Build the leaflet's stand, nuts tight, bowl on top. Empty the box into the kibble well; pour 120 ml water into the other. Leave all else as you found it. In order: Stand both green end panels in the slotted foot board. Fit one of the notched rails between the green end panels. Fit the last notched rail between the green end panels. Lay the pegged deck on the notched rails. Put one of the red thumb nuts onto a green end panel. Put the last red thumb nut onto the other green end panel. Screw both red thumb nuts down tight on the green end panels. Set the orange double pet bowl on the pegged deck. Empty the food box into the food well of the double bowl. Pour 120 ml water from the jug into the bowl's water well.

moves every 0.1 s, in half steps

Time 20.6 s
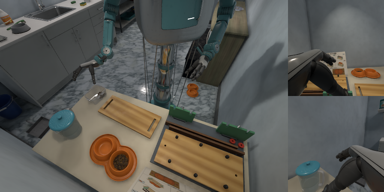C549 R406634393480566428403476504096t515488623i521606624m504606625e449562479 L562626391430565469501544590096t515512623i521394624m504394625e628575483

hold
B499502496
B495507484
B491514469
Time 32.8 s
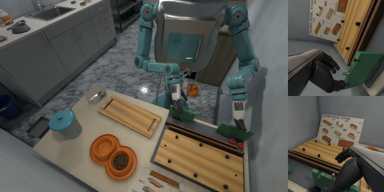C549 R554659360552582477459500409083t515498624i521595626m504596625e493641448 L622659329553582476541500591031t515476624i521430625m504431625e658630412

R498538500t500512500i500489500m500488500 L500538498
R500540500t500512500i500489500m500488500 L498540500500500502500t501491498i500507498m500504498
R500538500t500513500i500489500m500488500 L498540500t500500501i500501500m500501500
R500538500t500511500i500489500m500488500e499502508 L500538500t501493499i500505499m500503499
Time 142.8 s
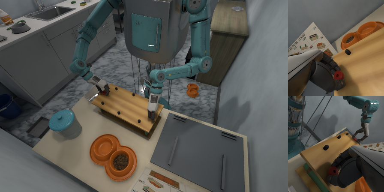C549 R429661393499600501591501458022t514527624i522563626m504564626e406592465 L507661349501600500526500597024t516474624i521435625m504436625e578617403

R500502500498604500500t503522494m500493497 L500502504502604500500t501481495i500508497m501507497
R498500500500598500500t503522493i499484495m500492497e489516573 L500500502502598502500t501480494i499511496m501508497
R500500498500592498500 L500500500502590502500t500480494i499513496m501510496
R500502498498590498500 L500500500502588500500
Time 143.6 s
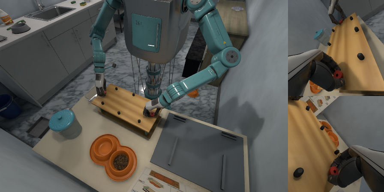C549 R429661393500600500477500403021t513528624i522562626m504564626e412606487 L507661349501600500600499494020t516472624i522437625m504437625e592593377

R498500498500596500500 L502500500500594500500m501509497
R496500500500602502500 L500502500502602500500i499511496
R496500500500606502500 L500502500502606500500
R498500500502602502500e587524438 L500500500502602500500
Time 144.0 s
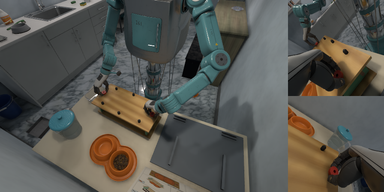C549 R429661393500600499417500444021t514527624i522562626m504564625e431616481 L507661349500600500570500428020t516472624i521437625m504437626e578592371

R500500500502568502500t505522493 L500500500502566500500
L500500502500526498500
R500500502500504500500 L498500502500506498500
Lt498483495i500510497
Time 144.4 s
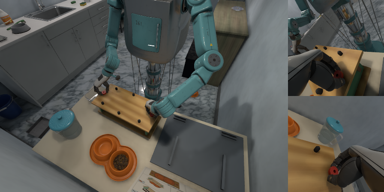C549 R428661393500600500407500462021t515527624i522562626m504564625e438618475 L507661349500600500554500416020t516472624i521437625m504437626e569592369

Lt498487496i500507498m500507497
L500500502
hold
R500500500500498500500t502512497i498491497m500496498 L500500500500498500500t499492498i499504499m500504499
R500500500500492500500t500501500i500499500m500499500 L500500500500492500500t500499500i500501500m501500500
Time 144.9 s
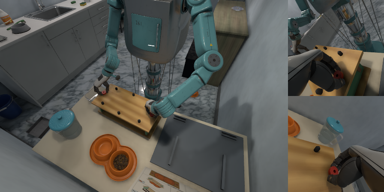C549 R428661393500600500408500461021t515527624i522562626m504564625e438617475 L507661349500600500554500416021t516473624i521437625m504437625e569592369

R500500500500482500500t500499500i500501500m500501500 L500500500500482500500t501500500i500499500m500499500
R500500500502466500500t500499500i501501500m500502500 L500500500500466500500t501501500i500498500m500498500
R500500500502446500500t500499500i500502500m500503500 L500502500500446500500t500501500i500497500m500498500e555500511
R500500500500422500500t500498500i500502500m500503500 L500500500500422500500t500502500i500497500m500497500
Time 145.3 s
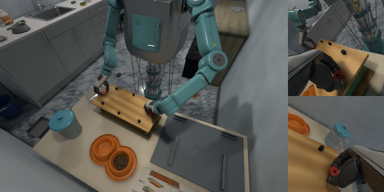C549 R429661393500600501420500440026t515524625i523564626m504566626e432617479 L507661349500600500573500432026t516475624i522434625m504434626e576592370

R500500500500404500500t499494500i500508500m500506500e412464548 L500500500500406500500t500504500i500494500m500493500
R500500502500400500500t500495499i499507499 L500500500500400500500t499503500i500494500m500494499
R498498500500400498500t500498500i499505499 L500500502500402500500i500497500m500497499e561520549
R500500500500398498500t500502500 L496498504500402502500e539558577
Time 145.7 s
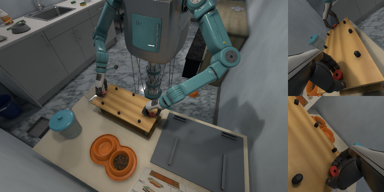C549 R429661393499600501480501402037t515520624i522571626m504571626e414607486 L507661349501600500600499496035t515478624i522428625m504428625e591593377

R498498500500400498500 L498500502498400502500e518574589
R496498500500406498500t500502500 L502500498498404500500
R496498498500412498500i500499500 L502500496500410500500
R496500498500416498500 L502500498500412500500
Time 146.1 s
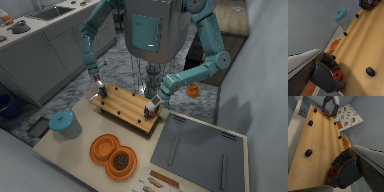C549 R429662393499600501548501412035t515522625i521572625m504572626e402595481 L507661349500600500579500561035t515478624i522429625m504428625e592607394

R498498496500416498500 L502502500500412498500
R500498498500410500500 L500502500500410498500
R502498498500402500500 L500502500500404498500
R502498498500398500500 L500502502500398498500
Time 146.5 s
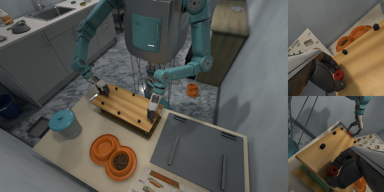C549 R428661393499600500592501460034t515522624i521571625m504572626e405592466 L507661349499600500524500597034t515478624i522429625m504428625e578619409

R500498500500396500500 L500504504500396498500e399518519
R500498500500418500500 L498502504500418498500e432500484
R502498498502460500500 L500500500500460496500
L500500502502490498500
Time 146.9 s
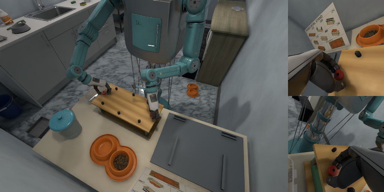C549 R429661392501600500599499515034t515522624i521571625m504572626e413588450 L507661349500600499469500595034t515478624i522429625m504428625e563621410

hold
R498500502500500502500
hold
hold
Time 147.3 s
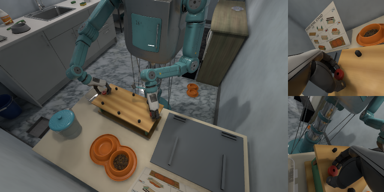C549 R429661393500600500599500515034t515522624i521571625m504572626e413588450 L507661349500600500469500595034t515478624i522429625m504428625e563621410

hold
R502502502500504500500t500503500i500497500m501497500 L498500496500504500500t500496500i499502500m500502500
R504504504500510498500t500505500i500495500m501494500 L497502492500508500500t500494500i499504500m500504500
R504502504500512498500t500505500i500495500m500494500 L497502494500510500500
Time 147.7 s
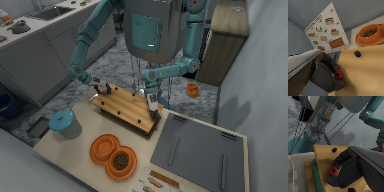C549 R429661393500600500599500512029t515524625i521568625m504569626e413589451 L507661349500600500472500596030t515475624i521431625m504430625e563621409

R502500502500512500500t500502500i500495500m500494500 L500500498500512500500t500495500i500504500m500504500
R500500500500516500500t501500500i500495500m500494500 L500500500500518500500t500501500i500504501m500504501
R502500500500528500500i500495500m500494500 L500500500498528500500i500504500m500504500
R500502500500558500500i499500500m500494500e465510559 L500500500500558500500i500499500m500505500e566486476
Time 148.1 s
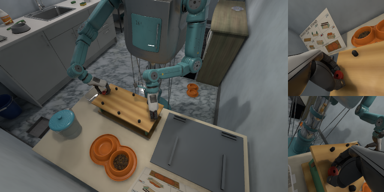C549 R429661393500600500600500498024t514524625i522563626m504562626e410590456 L507661348500600500485501599025t515475625i521435626m504435625e568620408

R500502500500588500500t501504499i499499499m500499499 L500502502500588500500t500494499i500503499m500501499
R500500500500600500500t502512497i499494498m500498498 L500500502500600500500t501485497i500508498m500502499
R500502500500600500500t502519495i500488496m500495497 L500500502502600500500t501478494i500513496m500504498
R500500500498594500500t503523493i500485495m500492496 L500500500502594502500t501478493i500514496m501506498
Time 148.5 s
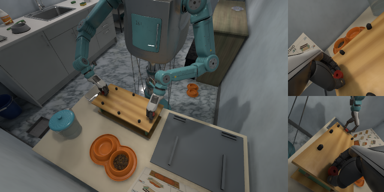C549 R429662393499600501576501435022t514526624i521563625m504562625e402592473 L507661349501600500551500586021t516472624i521436625m504436625e587612398

R502500500498588498500t504522494e495514559 L500500500502588502500m501507497
R502500500498586498500 L500500502502586502500
R502500500500586500500m501492497 L500500502502586500500
R502500500500588500500 L500500500500586500500
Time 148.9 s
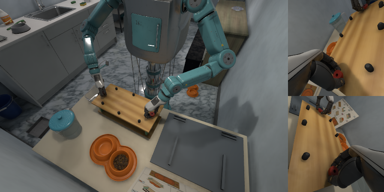C549 R429662393500600501522501403020t513527624i522562625m504561625e404597483 L507661349501600500593499537020t516472624i522437625m504436625e594599384

R502500500498588500500 L502500500500586500500t500486496i499509497m500505499
R502498500498590500500 L502500500502586500500t500483495i499510497
R500500498500594500500 L502500500502592500500t500481494i499511496m500506498
R500500498500600502500 L500500500502600502500t500479493i499513495m500507497
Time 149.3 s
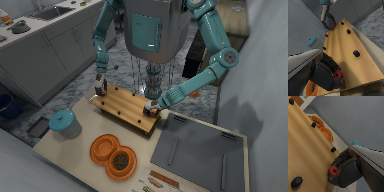C549 R429662393501600500458500409020t513527624i522563625m504561625e417609485 L507661349501600499597499474021t516472624i522437625m504436625e588593375

R500500500500604502500 L500500500502604500500
R498500500500606502500e591532441 L500500502502606500500
R500498500500580502500 L498498502500580500500
R500498498500538502500 L498498502500538498500
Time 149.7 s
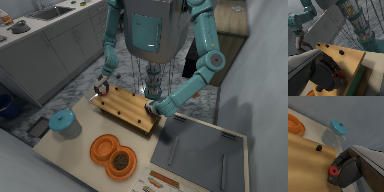C549 R429662393500600499409500458020t513527624i522563625m504561625e435617476 L507661349499600500557500418020t516472624i522437625m504436625e570592369

L498498502500510498500
hold
Rt505521494 Lt500485496i499509498m501504499
hold
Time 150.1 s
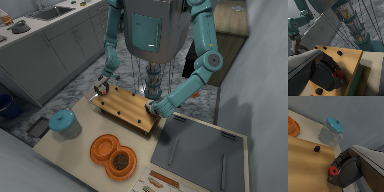C549 R429662393500600500408500462020t513527624i522563625m504561625e436617475 L507661349500600500554500416020t516472624i522437625m504436625e569592369

Rt504515496i498490497m500495498 Lt500490497i499506498m500503499
R502498500500494500500t501504499i499497499m500498499 L500500500500494500500t500497499i500502499m500501499
R502498500500486500500t500499500i500501500m500501500 L500500500500486500500t500500499i500500499m499500500
R500500500500470500500t499499500i501501500m500502500 L500500500500472500500t500501500i500499500m500499500
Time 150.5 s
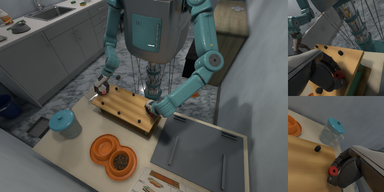C549 R429662393500600499409500457023t514525624i521564626m504562626e435617476 L507661349500600500558500418023t515474624i522436625m504436625e570592369

R500500500502452500500t499498500i501501500m500502500 L500500500500454500500t500501500i500498500m500498500
R500500500502428500500t499498500i500502500m500502500 L500500500500428500500t500501500i500497500m500497500e572500517
R500500500500408500500t500495500i500506500m500508500 L500500500500408500500t500504500i500494500m500494500
R500500500500402500500t501496500i499506500e411452538 L502500500500400500500t500503500i499494500m500495500
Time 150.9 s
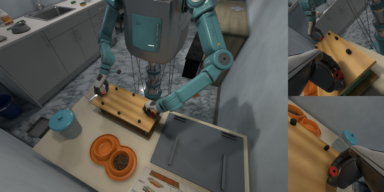C549 R429662392500600500441500419029t513522624i522567626m504566626e423613483 L507661349501600500590499456029t515476624i522433625m504432625e583592373

R500500500500402498500t501499500 L500500502500402502500t500502500i499496500e568512542
R498500502500402498500t501501500 L498500502500404502500e548542564
R498500502500402498500t501502500 L500500502500404502500e527562578
R498500500500408498500 L500500500500406500500
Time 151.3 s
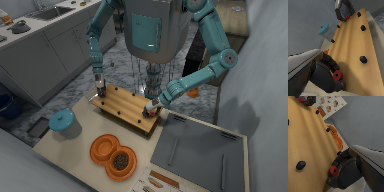C549 R429662393500600500510500401035t514522624i521572626m504571626e406600485 L507661350500600500597500525034t515478624i521429625m504429625e594599385

R496500500500414498500 L500500498498412500500
R496500498500418500500 L500500498498416500500
R496498498500420500500 L502502500500416500500
R500498498502418500500 L502502500500416498500
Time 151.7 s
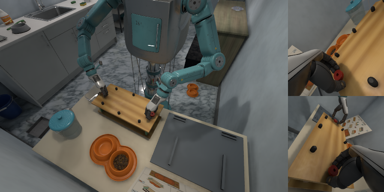C549 R428662393499600500566500425034t515522624i521572626m504571626e401591476 L507661349499600500563501578034t515478624i521429625m504429625e589612399

R500500498500408500500 L500502500500410498500
R502500498500400498500 L500502500500402498500
R502498500500398498500 L500504502502396498500e394530544
R500498500500402500500 L498502504502400498500e410508500
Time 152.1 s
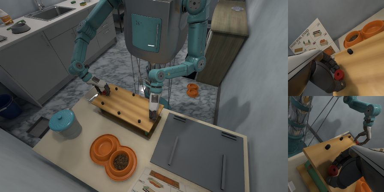C549 R429661393501600500599499486034t515522624i521572626m504571626e408589458 L508661349499600500497500600034t515478624i521429625m504429625e570621411

R500498500500434502500 L498500502500436498500e448498481
L500500500500474498500
hold
hold
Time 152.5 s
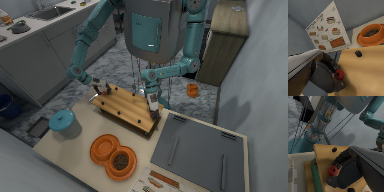C549 R429661393500600500599500515034t515522624i521572626m504571626e413587450 L507661349500600500468500595034t515478624i521429625m504429625e563621409

R500502502500504500500t500502500i500497500m500497500 L496502498500506498500t500497500i500501500m500502500
R502502504500508500500t500505500i500494500m500494500 L495502494500510498500t500495500i500504500m500505500
R503502506500510502500i500494500 L496500496500512500500t500495500
R500502504502512502500t500505500i500494500m500494500 L498500500502512500500t500496500i500504500m500505500
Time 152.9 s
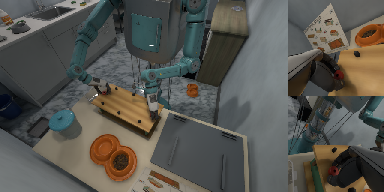C549 R429661393500600500600500510026t515526624i521567626m504566626e411588452 L507661348501600500474500596028t515475624i521432625m504433625e564620408

R500500500500518500500t500504500i500494500m500494500 L500500500502518500500t500501500i500504500m500505500
R500500500500528500500t500499500i500493500m500499500 L500500498500528500500i500504500m500505500
R500502500500558500500t501505499i500496499m500498499 L500500500500558500500i500504500m501500500e566486478
R500502498500588500500t502514496i499493497m500495497e457510582 L498502502500588500500i500502500m500498500
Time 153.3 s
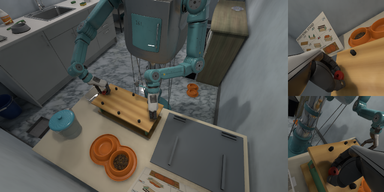C549 R429661393499600500599501485023t515525625i522562626m504564626e407590459 L507661348501600500499500600025t515476624i521435625m504437625e572619406

R498502498498598500500t502523493i499489495m500493497 L498502504502598502500t501491498i500504499m500503499
R498502498498598500500t502522493i499487495 L500500504502596502500t501483496i500508497m500507498
R500500498498592500500m501493497 L500500502502590502500t501478494i499513496m500508497
R500500498498584498500e493510551 L500500502502586502500t501480495m501508497
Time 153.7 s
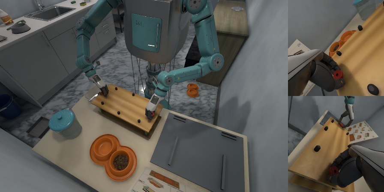C549 R429662393499600501565501424021t515528624i522563625m504564625e400590476 L506662349501600500564499577021t516472624i521436625m504437625e590609395

R500500498500582498500 L500500500502584500500i499514496m501509497
R500500498500584498500 L500500502502584500500
R500500498498586500500 L500500502502584502500t500481494
R500500498498588500500 L502500500502586502500t500482495i500511496m500508497
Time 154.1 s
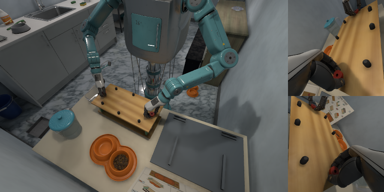C549 R429662393500600501510501400021t515528624i522562625m504565625e404598484 L506662349501600500597499525021t516473624i521437625m504437626e594596381

R498500498500590500500 L504500500500586500500t500481494i500511496
R496500498500592500500 L502500500500590500500i499512496
R496500498500598502500 L500500502502598500500m501509497
R496500500500604502500 L500500502502604502500
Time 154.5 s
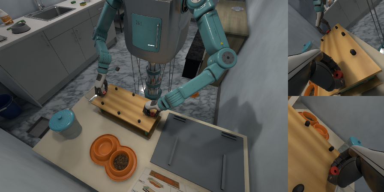C549 R429662393501600500445500417021t515528624i522562625m504565625e419610483 L507662349501600500591499459021t516472624i521437625m504437626e584593373

R496500500500606502500e587536444 L500500502502606502500
R498500500500586502500 L500500502500588500500
R500498502500544502500 L500500500500546500500
hold
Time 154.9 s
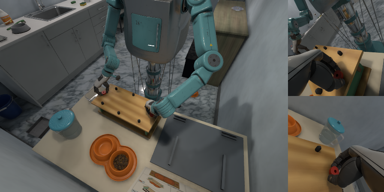C549 R428662393500600500408500461021t514528624i522563625m504565625e433615474 L507662349500600501553501415021t516473624i521437625m504437626e568592369

Lt500482495i500510497m500507497
Lt499486496i500508497m500506497
hold
hold
Li500508498
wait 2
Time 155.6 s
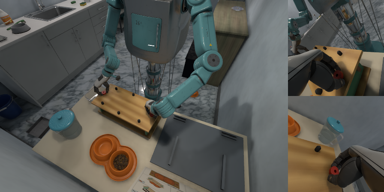C549 R429662393500600500408500461021t515528624i522563625m504565625e433615474 L507662349500600500553500415021t515473624i521437625m504437625e568592369

R500500500500496500500t502511497i499493498m500495498 L500500500500496500500t500492499i500504499m500504499
R500500500500488500500t500501500i500499500m500499500 L500500500500488500500t500499500i500501500m500501500
R500498500500472500500t500499500i500501500m500501500 L500500502500472500500t500501500i500499500m500499500
R500500500500454500500t499499500i500501500m500502500 L500502500500456500500t500501500i500498500m500498500
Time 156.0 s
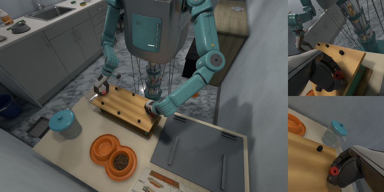C549 R429662393500600500415500448024t516526624i522564626m504565626e431615476 L507662349500600500565500424024t515475625i522436625m504436626e571592370

R500500500502430500500t499499500i500502500m500503500 L500502500500430500500t500501500i499497500m500498500e568502516
R500500502502410500500t499498500i500503500m500503500 L500500500500410500500t500502500i499497500m500498500
R498500502500404500500t499496500i500507500m500505500e413452538 L500500500500404500500t500504500i499495500m500493500
R498500500500404498500t499496500 L500500500498404500500t500502500m500494499
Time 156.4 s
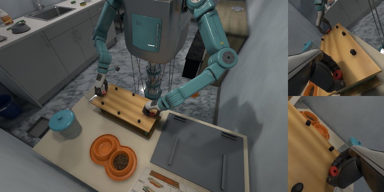C549 R429662393499600501463500407032t515523624i522569626m504570626e416609484 L507662349501600500598499478032t515477625i521431625m503430626e587592374

R500500500500408498500t500498500i499504500 L500500502498410500500i500497500m501496499e553506533
R500498500500414498500 L500500502500416502500
R500500500500418498500 L500500502500418502500
R498500498500420498500t500501500 L498500500500418502500
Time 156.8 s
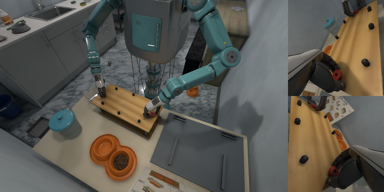C549 R429662393499600501525501403035t515522624i521571626m504572626e403596483 L507662350501600500592499539034t515478625i521429625m504428625e595595381

R496498498500420498500 L498500498500418500500
R496498498500420498500 L500500498498418500500
R498498498500420500500 L502500498498418500500
R502498498500416500500 L502500498500414498500
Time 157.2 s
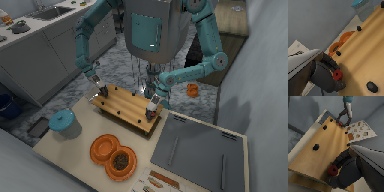C549 R428662393499600500575501434034t515522624i521571626m504572626e400589474 L507661349500600500553500585034t515478625i521429625m504428625e591607393

R502498498500408500500 L500500500500406498500
R502500498500400498500 L498502500500400498500
R500500498500396500500 L500502500500398498500
R500498500500408500500 L500500502500410498500e402526529
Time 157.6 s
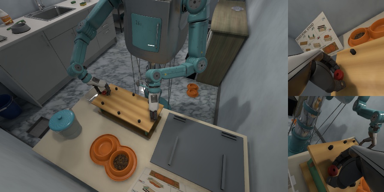C549 R429662393500600499600500500034t515522624i521571626m504572626e408588456 L507661349499600500484500599034t515478625i521429625m504428625e572618405

R500498500502448500500 L500500504500446498500
R500500500502482502500 L498500502
hold
hold
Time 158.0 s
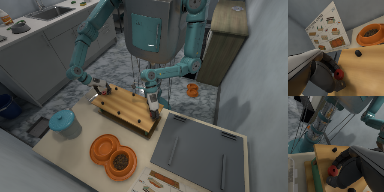C549 R429661393500600500599500515034t515522624i521571626m504572626e413587449 L507661349500600500469500595034t515478625i521429625m504428625e565620407

R500500502500506502500t500504500i500495500m500495500 L498502496500506498500t500495500i500504500m500503500
R503500506500510502500t500505500i500494500m500494500 L495502492500510498500t500493500i500505500m500504500
R503502506500512500500t500505500i500494500m500494500 L498502496500510500500i500505500m500504500
R502500502500512500500t500502500i500494500m500494500 L500500500500512500500t500499500i500505500m500504500
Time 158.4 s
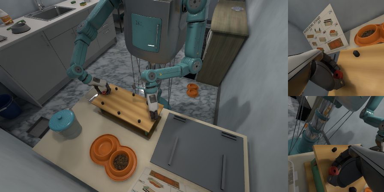C549 R429661393499600500600501508025t514526625i521566626m504565626e411587452 L507662349501600500475500597025t514473625i521433626m504432625e566620406

R502500500500516500500t501499500i500496500m500494500 L500500500500518500500i500501500m500504501
R502502500500528500500i500499500m500494500 L500500500502528500500m500504500
R500502500498558500500t501506499i500496499m500499499 L498500500502558500500m500505500
R498502500498588500500t502515496i500492497m500498498e454508587 L498502502500588502500t501491498i500507499m500502499e591468463
